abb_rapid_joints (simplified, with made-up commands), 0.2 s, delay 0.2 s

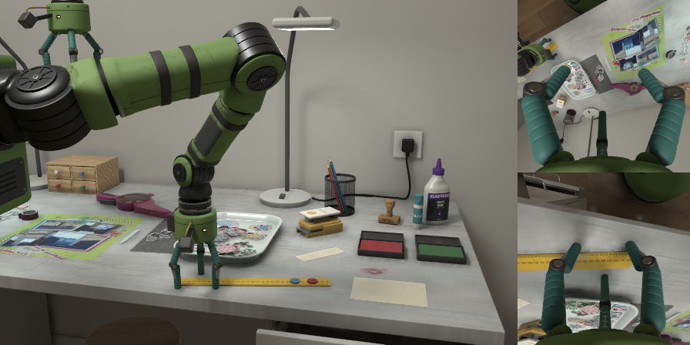R joints -56 119 13 122 78 -43 19, 339 -336 9, 0 0 -100, -60 80 0, 73. L joints 132 -1 -104 64 134 -97 62, 443 -52 409, 0 0 -100, 0 100 0, 102. Torso joints 688. Camera -603 -613 464, 96 15 -23, 16 -99 -1
T_ROB_R: MoveAbsJ [-56.4,119.4,13.3,122.3,77.7,-42.7,18.8], v10, fine, tool0;
T_ROB_R: g_MoveTo 73.0;
T_ROB_L: MoveAbsJ [132.3,-1.1,-104.0,63.6,133.9,-97.3,62.3], v10, fine, tool0;
T_ROB_L: g_MoveTo 102.0;
Set_torso [687.6];

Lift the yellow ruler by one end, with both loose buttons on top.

T_ROB_R: MoveAbsJ [-56.5,119.4,13.4,122.2,77.9,-42.6,18.6], v10, fine, tool0;
T_ROB_R: g_MoveTo 33.9;
T_ROB_L: MoveAbsJ [132.2,-1.3,-104.1,63.3,133.9,-97.4,62.1], v10, fine, tool0;
